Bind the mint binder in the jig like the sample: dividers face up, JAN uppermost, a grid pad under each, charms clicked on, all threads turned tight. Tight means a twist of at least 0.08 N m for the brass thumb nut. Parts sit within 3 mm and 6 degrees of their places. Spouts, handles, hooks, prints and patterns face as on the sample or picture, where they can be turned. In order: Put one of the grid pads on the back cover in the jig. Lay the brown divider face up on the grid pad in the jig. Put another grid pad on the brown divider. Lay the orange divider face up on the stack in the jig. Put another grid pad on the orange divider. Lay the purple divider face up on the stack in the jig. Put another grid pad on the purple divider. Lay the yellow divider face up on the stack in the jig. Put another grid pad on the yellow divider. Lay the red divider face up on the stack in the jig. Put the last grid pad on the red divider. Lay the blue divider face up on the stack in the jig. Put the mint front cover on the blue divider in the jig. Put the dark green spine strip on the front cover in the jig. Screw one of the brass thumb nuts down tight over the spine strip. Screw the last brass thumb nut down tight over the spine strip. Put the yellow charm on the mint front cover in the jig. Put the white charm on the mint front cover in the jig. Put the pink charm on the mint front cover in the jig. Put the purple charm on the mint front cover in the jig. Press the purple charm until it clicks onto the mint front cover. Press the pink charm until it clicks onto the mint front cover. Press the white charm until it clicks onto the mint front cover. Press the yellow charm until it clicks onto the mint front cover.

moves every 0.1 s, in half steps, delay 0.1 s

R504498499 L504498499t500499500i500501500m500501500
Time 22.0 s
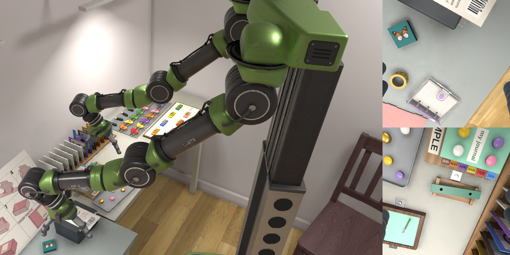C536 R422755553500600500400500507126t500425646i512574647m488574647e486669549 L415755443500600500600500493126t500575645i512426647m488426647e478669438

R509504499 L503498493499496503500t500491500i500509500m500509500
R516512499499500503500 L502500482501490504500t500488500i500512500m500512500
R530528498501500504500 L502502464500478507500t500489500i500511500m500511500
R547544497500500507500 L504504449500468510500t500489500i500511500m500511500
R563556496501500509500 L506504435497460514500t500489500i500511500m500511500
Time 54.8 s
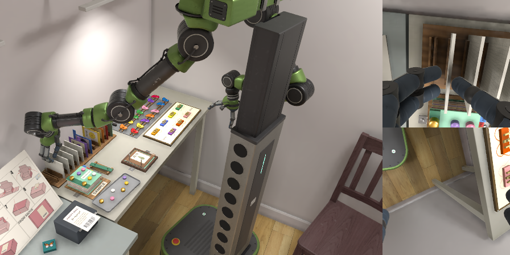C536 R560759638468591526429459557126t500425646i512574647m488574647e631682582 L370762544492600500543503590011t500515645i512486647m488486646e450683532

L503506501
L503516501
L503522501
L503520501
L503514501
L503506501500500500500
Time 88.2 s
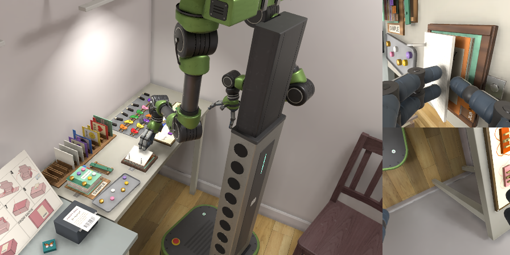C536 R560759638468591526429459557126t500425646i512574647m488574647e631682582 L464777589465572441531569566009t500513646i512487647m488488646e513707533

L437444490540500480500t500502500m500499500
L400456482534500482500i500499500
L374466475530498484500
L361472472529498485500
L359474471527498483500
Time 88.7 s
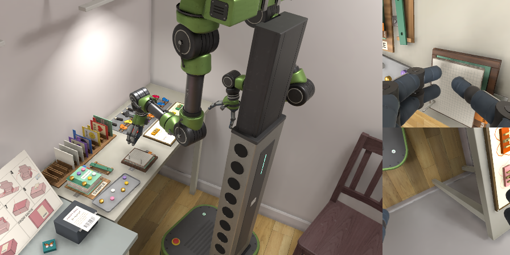C536 R560759638468591526429459557126t500425646i512574647m488574647e631682582 L449769587475588460538547579011t500515646i512486647m488487646e515706532

L357474470527498483500
L359472471527498483500
L357472470527500486500
L360474470527500486500
L363474471526498485500
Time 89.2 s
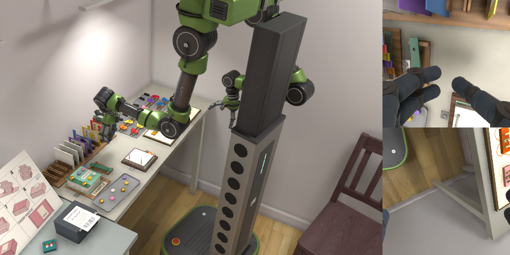C536 R560759638468591526429459557126t500425646i512574647m488574647e631682582 L420764582487597478542526587012t500515646i512486647m488487646e500705541

L374476473524498486500
L392480477521498488500
L423496483516500491500
L452508490511500495500
L477512494
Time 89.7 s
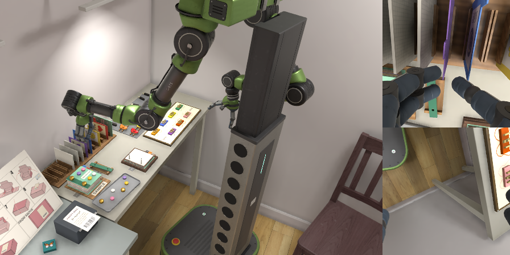C536 R560759638468591526429459557126t500425646i512574647m488574647e631682582 L397761578497600492543508590012t500515646i512486647m488487646e476699545

hold
hold
hold
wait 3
L504498499
hold
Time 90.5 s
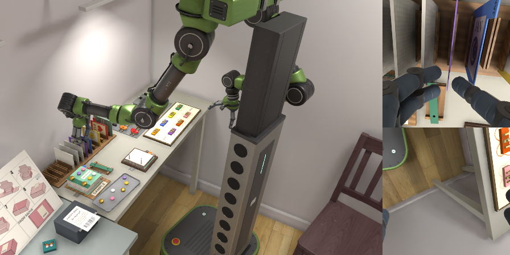C536 R560759638468591526429459557126t500425646i512574647m488574647e631682582 L395763578497600494543506590012t500515646i512486647m488487646e472697545

hold
hold
L503504501496500501500
L503512501492500503500
L503518501
L502522499495500503500
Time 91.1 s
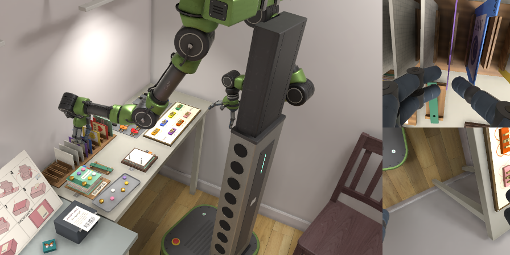C536 R560759638468591526429459557126t500425646i512574647m488574647e631682582 L395764578496600492543509590012t500515646i512486647m488487646e473697545

L503516501
L502510499
hold
hold
hold
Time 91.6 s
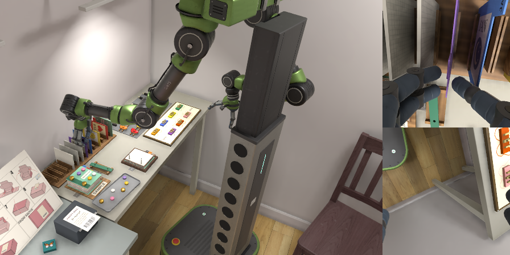C536 R560759638468591526429459557126t500425646i512574647m488574647e631682582 L395767578495599490542511590012t500515646i512486647m488487646e473697545

L503500501t500495500i500504500m500503501
L503502501t500494500i500505500m500504501
Li500505500m500504500
L503500501t500494500i500505500m500506500
Lt500495500i500505500m500506500
Lt500498500i500503500m500503500
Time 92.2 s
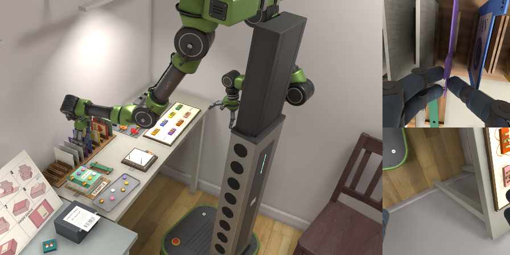C536 R560759638468591526429459557126t500425646i512574647m488574647e631682582 L395767578495599490542511590000t500508646i512491647m488491647e473697545

L503498501t500497497i500503498m500502498
L503494501t500493496i500505497m500504497
L503478501t500490495i500506497m500506497
L504460499t500491496m500506497
L516438499494500502500
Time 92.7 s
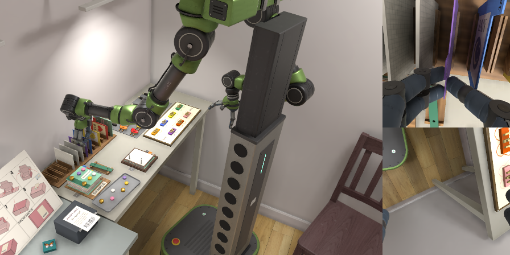C536 R560759638468591526429459557126t500425646i512574647m488574647e631682582 L395765578495599490543511590000t500507645i512493646m488492646e474697545

L532428497487500506500
L561436494476500511500i500506497
L588456490467500516500
L607474489461500517500
L612484490456500518500
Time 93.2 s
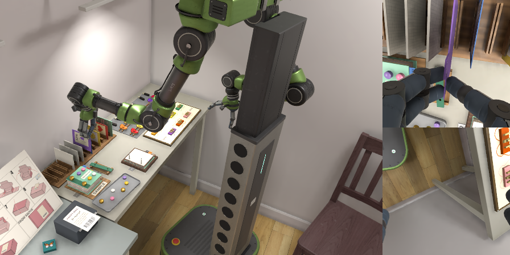C536 R560759638469591526429459557126t500425646i512574647m488574647e631682582 L405754577489597477542526587000t500507645i512493646m488492646e488703545

L612490493455500519500
L610498497456500521500
L606504502456500521500
L605512508456500521500
L602518514456500521500
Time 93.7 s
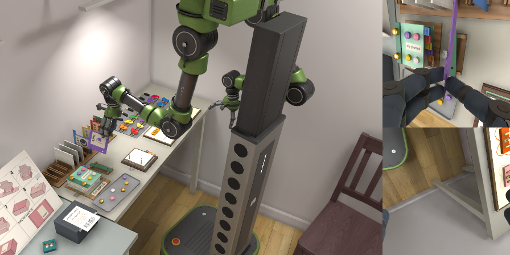C536 R560759638468591526429459557126t500425646i512574647m488574647e631682582 L425753575477584451536554576000t500507645i512493646m488492646e503706541

L602524517456500521500
L600526521456500521500
L598528522456500521500
L598528522456500521500
L600530521458500520500
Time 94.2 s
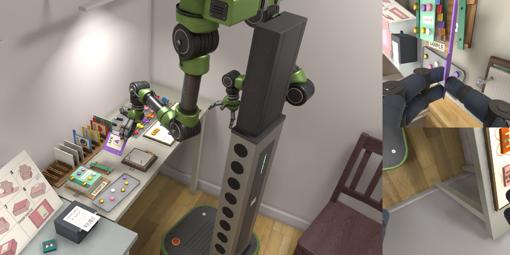C536 R560759638468591526429459557126t500425646i512574647m488574647e631682582 L448757578465558426525582552000t500507645i512493646m488492646e510706539

L598530522458500520500
L595530522458498520500
L587530520462498519500
L575530517467498516500
L554534511478500510500
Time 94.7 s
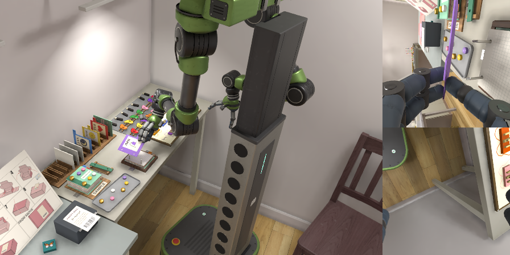C536 R560759638468591526429459557126t500425646i512574647m488574647e631682582 L465762582459530414513595527000t500507645i512493646m488492646e509706545

L532534504487500506500
L516526501
hold
hold
hold
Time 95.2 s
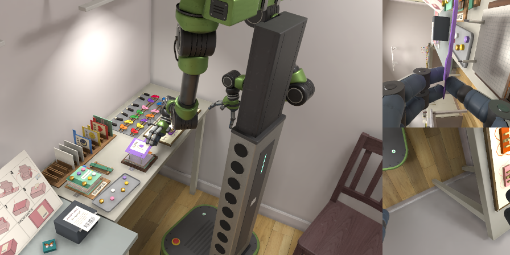C536 R560759638468591526429459557126t500425646i512574647m488574647e631682582 L473768583458519411508598517000t500507645i512493646m488492646e509705552

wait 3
L499500498
hold
hold
L499508498498500501500
L498518497
L499522498
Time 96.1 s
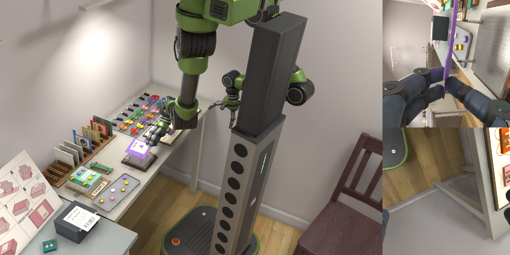C536 R560759638468591526429459557126t500425646i512574647m488574647e631682582 L472769583458519411508598517000t500507645i512493646m488492646e509705553

L501522497
L501524497503500501500
L501528497506500498500
L501530497508500497500
L498528497508500497500
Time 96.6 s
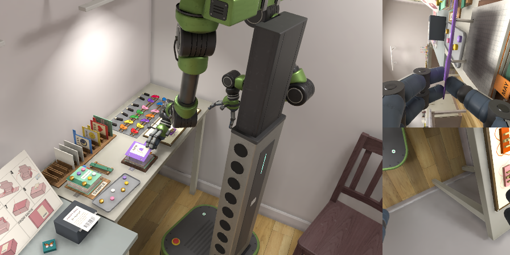C536 R560759638468591526429459557126t500425646i512574647m488574647e631682582 L472774583458520412508598518000t500507645i512493646m488492646e509704555

L498520497506500498500
L499512496
hold
L499502496502500499500
hold
